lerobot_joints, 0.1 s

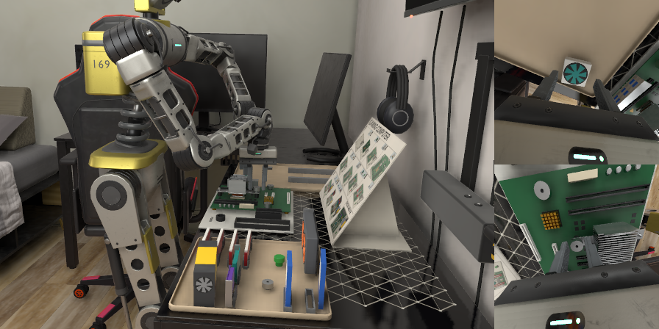R joints 26 -7 -56 85 18 -105 145, 336 72 819, 0 0 -100, -100 -7 0, 29. L joints 79 69 -126 122 -123 55 -101, 280 291 814, 0 -1 -100, 24 -97 1, 67. Torso joints 478. Base. Camera 392 -1267 1228, -6 97 -25, 100 7 2
{"right_j1.pos": 25.5, "right_j2.pos": -7.3, "right_j3.pos": -56.0, "right_j4.pos": 85.1, "right_j5.pos": 17.8, "right_j6.pos": -104.9, "right_j7.pos": 145.0, "right_grip.pos": 27, "left_j1.pos": 78.7, "left_j2.pos": 68.8, "left_j3.pos": -125.6, "left_j4.pos": 122.2, "left_j5.pos": -122.7, "left_j6.pos": 54.8, "left_j7.pos": -100.8, "left_grip.pos": 61, "t1.pos": 477.6, "forward.pos": 0.0, "left.pos": 0.0, "turn_left.pos": 0.0}

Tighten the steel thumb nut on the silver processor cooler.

{"right_j1.pos": 26.5, "right_j2.pos": -6.8, "right_j3.pos": -57.2, "right_j4.pos": 84.9, "right_j5.pos": 19.3, "right_j6.pos": -104.6, "right_j7.pos": 140.6, "right_grip.pos": 32, "left_j1.pos": 78.7, "left_j2.pos": 68.8, "left_j3.pos": -125.6, "left_j4.pos": 122.2, "left_j5.pos": -122.7, "left_j6.pos": 54.9, "left_j7.pos": -100.8, "left_grip.pos": 61, "t1.pos": 477.6, "forward.pos": 0.1, "left.pos": -0.1, "turn_left.pos": 0.0}
